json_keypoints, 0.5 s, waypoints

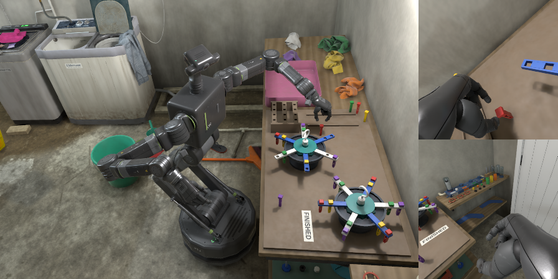R 301 -437 270, 44 48 -76, 75 -66 1, 23, tips 14 20 124, 15 74 125, 7 43 74, -10 41 66, -21 40 60. L 526 371 130, -1 0 -100, -95 -32 1, 17, tips 15 -24 125, 15 -69 125, 6 -43 74, -10 -40 66, -21 -39 59. Base. Camera 862 -1132 1352, -44 61 -66, 86 50 -12
{"right": {"points": [248.7, -494.6, 361.4, 285.1, -422.2, 270.3, 317.5, -451.0, 270.6], "thumb": [14.3, 20.2, 123.8], "index": [15.1, 73.8, 125.2], "middle": [6.5, 43.3, 74.5], "ring": [-9.7, 40.6, 66.0], "little": [-21.1, 39.6, 59.7]}, "left": {"points": [527.6, 370.5, 250.4, 508.6, 365.1, 130.6, 544.0, 376.9, 130.2], "thumb": [15.2, -23.9, 124.8], "index": [15.1, -69.2, 125.4], "middle": [6.2, -43.2, 74.1], "ring": [-9.7, -40.1, 65.7], "little": [-21.4, -39.5, 59.1]}, "base": [0.0, 0.0, 0.000]}

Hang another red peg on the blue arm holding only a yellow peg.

{"right": {"points": [248.5, -494.9, 361.4, 284.7, -422.3, 270.3, 317.3, -451.3, 270.6], "thumb": [14.4, 20.1, 123.8], "index": [15.0, 73.5, 125.2], "middle": [6.5, 43.4, 74.6], "ring": [-9.7, 40.6, 66.1], "little": [-20.9, 39.6, 59.8]}, "left": {"points": [528.4, 372.4, 209.9, 510.3, 366.5, 90.0, 546.0, 378.2, 89.9], "thumb": [15.3, -24.6, 124.8], "index": [15.1, -68.3, 125.4], "middle": [6.1, -43.4, 74.4], "ring": [-9.7, -40.3, 65.3], "little": [-21.2, -39.5, 59.1]}}
